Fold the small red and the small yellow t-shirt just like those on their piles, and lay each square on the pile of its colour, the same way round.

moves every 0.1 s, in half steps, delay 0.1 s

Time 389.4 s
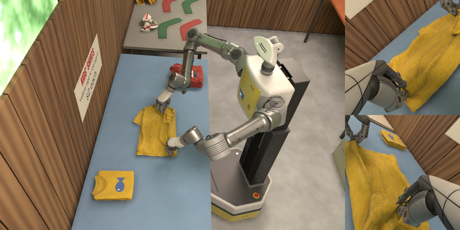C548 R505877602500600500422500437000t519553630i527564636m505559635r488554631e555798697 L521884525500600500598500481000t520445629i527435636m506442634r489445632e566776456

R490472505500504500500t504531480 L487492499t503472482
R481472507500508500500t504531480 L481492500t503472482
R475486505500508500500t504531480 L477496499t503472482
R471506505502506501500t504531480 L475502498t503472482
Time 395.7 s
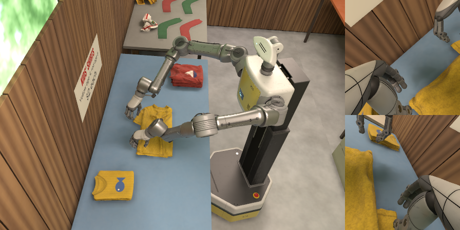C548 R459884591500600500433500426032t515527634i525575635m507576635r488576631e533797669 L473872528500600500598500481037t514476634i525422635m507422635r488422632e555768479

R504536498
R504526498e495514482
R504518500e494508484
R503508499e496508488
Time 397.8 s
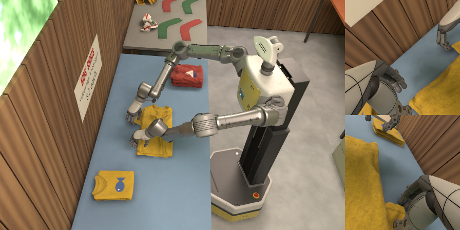C548 R460893591500600500434500425031t515527634i525574635m507575635r488575631e532803666 L473872528500600500598500481037t514476634i525422635m507422635r488422632e554768479

R508504503t504536487i498480494m500490497
R508502503t505542480i498477491m499487495r500497500
R505500503t503529485i498483493m499489496r500497500
R507500504t502523488i498483493m500492498r500496500
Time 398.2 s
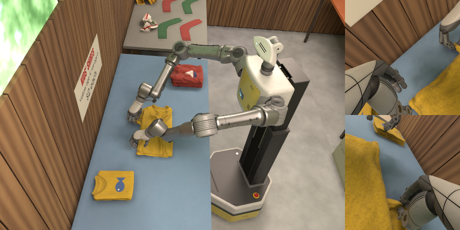C548 R460894592500600500434500425000t519551627i524563632m506564632r488570631e533803666 L473873528500600500598500481037t514476634i525422635m507422635r488422632e554768479

R510502504t502522488i498481493m500494499r500495500
R510504504t502523487i498479492m500493498r500495500
R508506505t502524486i498478491m500491497r500495500
R508506505t502524486i497478491m500491497
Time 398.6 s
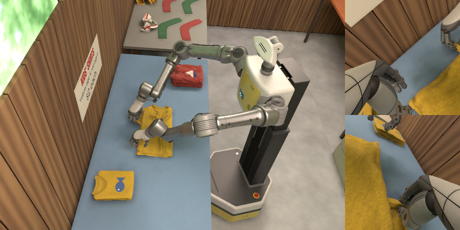C548 R461894592499600500434499425000t519552628i525563633m506563632r488564631e534803667 L473872528500600500598500481037t514476634i525422635m507422635r488422632e555768479

R508506505t502525486i495478491m500490497r500497500
R508504505t502525485i491483493m499489496r500497500
R508504505t502525485m499488496r500497500
Rt503526484i490482492m499487495r500497500
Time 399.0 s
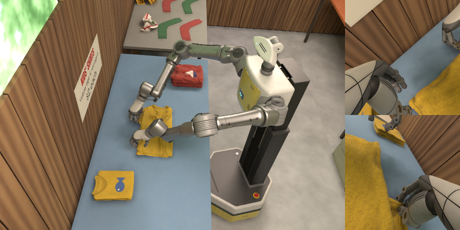C548 R462894593499600499434499425000t520555628i530558633m506562634r488559631e534803669 L473872527500600500598500481037t514476634i525422635m507422635r488422632e554768479

R505506503t503526484i491480491
Rt502525484i492478489m500487494r500498500
Rt503525484i496475488
Rt503525484
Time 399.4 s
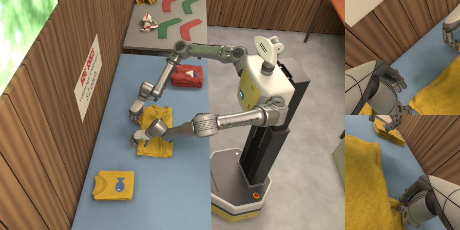C548 R462893594499600499434499425000t520556628i526562635m505561634r488557631e534803669 L473872528500600500598500481037t514476634i525422635m507422635r488422632e554768479

R502502501501502498500t503526484
R496496502501504498500t503526484i495474488
R491488504501506498500t503526484
R488478504500510500500t503526483i495473487m500487494r500499500
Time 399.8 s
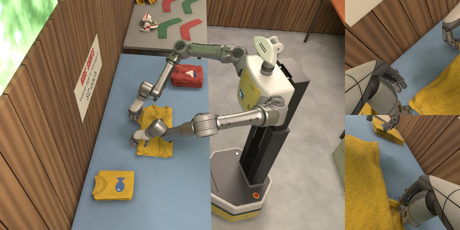C548 R461893594501600499432500426000t520556628i526562636m505561635r488557631e534802669 L473873528500600500598500481037t514476634i525422635m507422635r488422632e554768479

R484470506502514501500t503526483m500486494
R480472509503516499500t503526483
R475476510500518500500t503527483r500499500
R472482511500522500500t503527483i495472487
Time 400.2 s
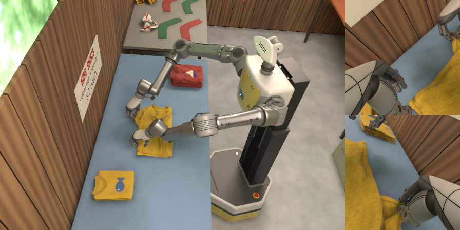C548 R457888596501600500425501434000t520556628i525562636m505560635r488556631e534801669 L473872528500600500598500481037t514476634i525422635m507422635r488422632e555768479

R470484514502524501500t503527483
R470486514502522501500t503527482
R469488516500522500500t503528482i494471486m501487493r500499500
R470490514499522502500t503528482
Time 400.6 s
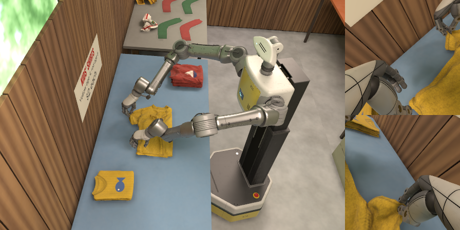C548 R448885600501600500414501449000t520556629i526562636m505560635r488555631e533802667 L473872528500600500598500481037t514476634i525422635m507422635r488422632e555768479

R475494513501520503500t503528482m500486493
R479496510502518501500t503528482
R484496506500514500500t503528482
R491496506502508501500t503528482
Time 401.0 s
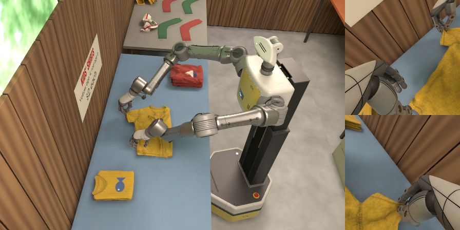C548 R443884602501600500408501461000t520556629i527562636m504559635r488554631e532804664 L473872528500600500598500481037t514476634i525422635m507422635r488422632e555768479

R499496502t503529481r500499500
Rt503529481
R504498498499502502500t503528481
Rt503528481
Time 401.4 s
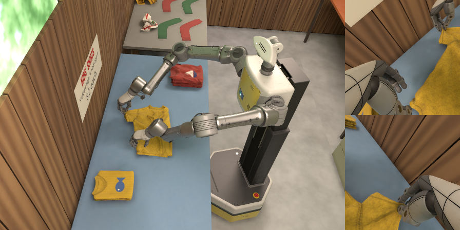C548 R442884603501600500407501462000t520556629i527562636m504558635r488553631e532804664 L473872528500600500598500481037t514476634i525422635m507422635r488422632e555768479

R503498499500500500500t503528481
Rt503529481
Rt503529481
Rt503528481
Rt503528481
Rt503528481
Rt503528481
Rt503528481
Rt503528481
Rt503528481
Rt503528481
Rt503528481
Rt503528481
Rt503528481
Rt503528481
Rt503528481
Rt503528481
Rt503528481
Rt503528481
Rt503528481
Rt503528481
Rt503528481
Rt503528481
Rt503528481
Rt503528481
Rt503528481
Rt503528481
Rt503528481
Rt503528481
Rt503528481
Rt503528481
Rt503528481
Rt503528481
Rt503528481
Rt503528481
Rt503528481
Rt503528481
Rt503528481
Rt503528481
Rt503528481
Rt503528481
Rt503528481
Rt503528481
Rt503528481
Rt503528481
Rt503528481
Rt503528481
Rt503528481
Rt503528481
Rt503528481
Rt503528481
Rt503528481
Rt503528481
Rt503528481
Rt503528481
Rt503528481
Rt503528481
Rt503528481
Rt503528481
Rt503528481
Rt503528481
Rt503528481
Rt503528481
Rt503528481
Rt503528481
Rt503528481
Rt503528481
Rt503528481
Rt503528481
Rt503528481
Rt503528481
Rt503528481
Rt503528481
Rt503528481
Rt503528481
Rt503528481
Rt503528481
Rt503528481
Rt503528481 L501500498500498500500
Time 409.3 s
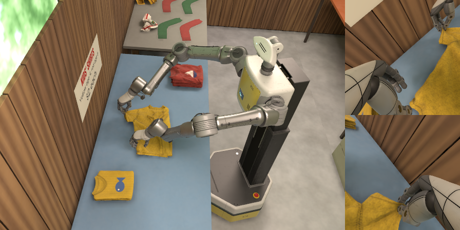C548 R442884603500600500407500463000t520556629i527562636m504558635r488553631e532805664 L473872528500600500598500481037t514476634i525422635m507422635r488422632e555768479

Rt503528481 L497506501500496500500
Rt503528481 L493514503500496500500t500499500r500501500
Rt503528481 L488520504500494500500t500493499i500503500m500502500e492538512
Rt503528481 L485526505500492500500t500498500i500502500e491550513
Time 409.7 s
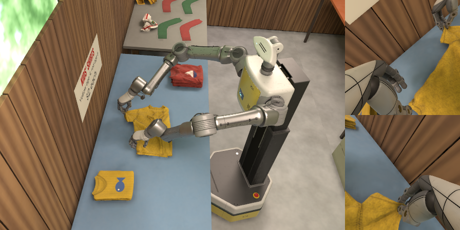C548 R442884603500600500407500463000t520556629i527562636m504558635r488553631e532805664 L471875528501600500599499484036t514475634i525423635m507422635r488423632e553771481

Rt503528481 L485536505500492500500t500493499i500504500m500503500e492548521
Rt503528481 L486540503500492500500t500502500i500500501m500501500e490550527
Rt503528481 L492542505i500499500e493552522
Rt503528481 L499542502501498503500t499504501m500499500e496546517
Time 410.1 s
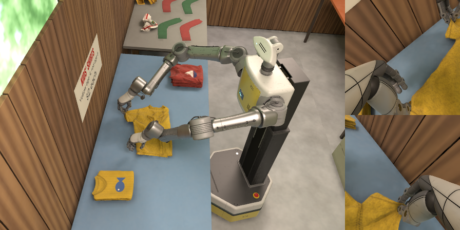C548 R442884603500600500407500463000t520556629i527562636m504558635r488553631e532805664 L468885529502600500599498489031t515473634i525425636m507425635r488423632e552781484

Rt503528481 L503536499e496542514
Rt503528481 L502530497e499540509
Rt503528481 L503522499
Rt503528481 L504514500
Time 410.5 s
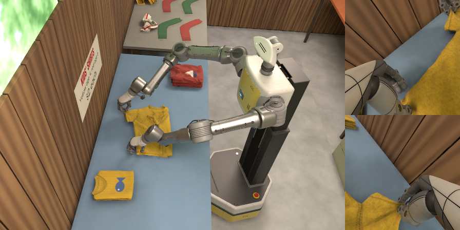C548 R442884603500600500407500463000t520556629i527562636m504558635r488553631e532805664 L467892530501600500599499489034t514475634i525424635m507424635r488423632e552788485

Rt503528481
Rt503528481
Rt503528481
Rt503528481
Rt503528481
Rt503528481
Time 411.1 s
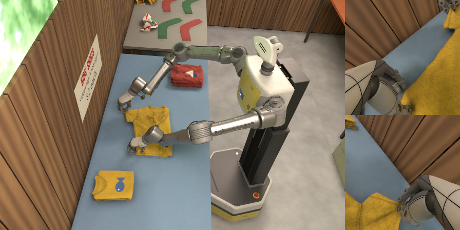C548 R442884603500600500407500463000t520556629i527562636m504558635r488553631e532805664 L467893530500600500599500489035t514475634i525424635m507424635r488423632e552789485

Rt503528481
Rt503528481 L504500498
Rt503528481 L504502498
Rt503528481
Rt503528481 L504500498t500497500i500503500m500503500r500503500
Rt503528481 L506502499t501492498m500502499r500506500
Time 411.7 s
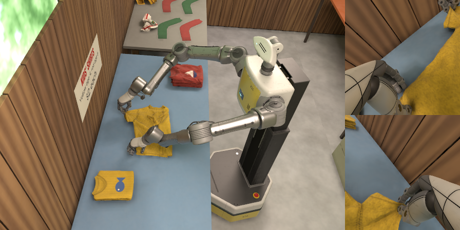C548 R442884603500600500407500463000t520556629i527562636m504558635r488553631e532805664 L467893530500600500599500489034t514474634i525424635m507424635r488424632e552790485

Rt503528481 L508502498t500498500i500501500m500501500r500502500
Rt503528481 L509500496t501496500i500502500m500503500r500503500
Rt503528481 L508500498i500504500m500504500r500504500
Rt503528481 L510500499t500497500m500505500
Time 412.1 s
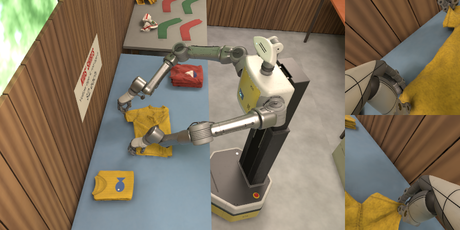C548 R442884603500600500407500463000t520556629i527562636m504558635r488553631e532805664 L468893529500600500599500490025t515469634i525428635m507428635r488428632e553790484

Rt503528481 L510500499t501497500i500505500m500505500r500505500
Rt503528481 L510502499t500497500i500505500m500504500
Rt503528481 L508500498t500498500i500505500m500505500r500505500
Rt503528481 L508500498t500498500i500505500m500505500r500506500
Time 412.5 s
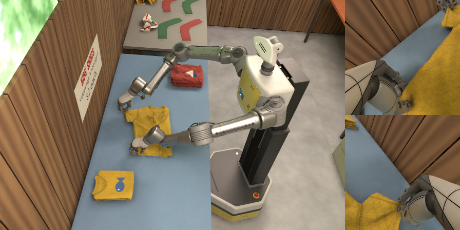C548 R442884603500600500407500463000t520556629i527562636m504558635r488553631e532805664 L470893529500600500599500489016t516465634i525433635m507433635r488433632e553790483

Rt503528481 L510500499t500498501i500505500m500505500r500506500
Rt503528481 L510500499t500498501i500505500m500505500r500506500
Rt503528481 L510500499t500498501i500505500m500505500r500506500
Rt503528481 L508502498t500497500i500506500m500505500r500506499
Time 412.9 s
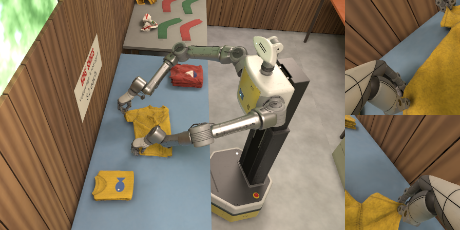C548 R442884603500600500407500463000t520556629i527562636m504558635r488553631e532805664 L471893529500600500599500490004t517460634i525439636m507440635r488441632e553790482

Rt503528481 Lt501497500i500506500m500505500r500506499
Rt503528481 L506502499t501496500i500507499m500505500r500505500
Rt503528481 Li499508498m500506499
Rt503528481 Lt500498500i499507498m500507499r500502500
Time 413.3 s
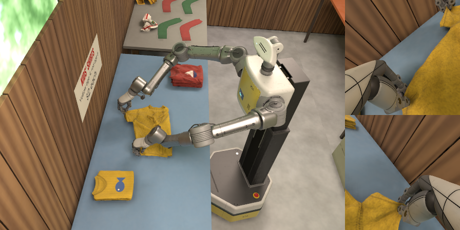C548 R442884603500600500407500463000t520556629i527562636m504558635r488553631e532805664 L471893529500600500599500490001t517460635i526443636m507442637r488447632e553790481

Rt503528481 Lt502481493i497513495m499508496
Rt503528481 Lt505463482i494522490m498513493
Rt503528481 Lt507451471i492528485m498516490
Rt503528481 Lt507453472
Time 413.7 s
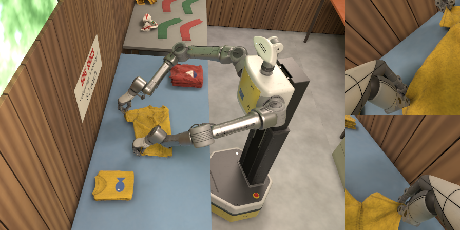C548 R442884603500600500407500463000t520556629i527562636m504558635r488553631e532805664 L472893529500600500599500489000t517459635i526445636m506446635r488449631e553790481

Rt503528481 L500492500t507454473
Rt503528481 L497482498t507454473
Rt503528481 L491476499t507454473
Rt503528481 L487474499t507454472
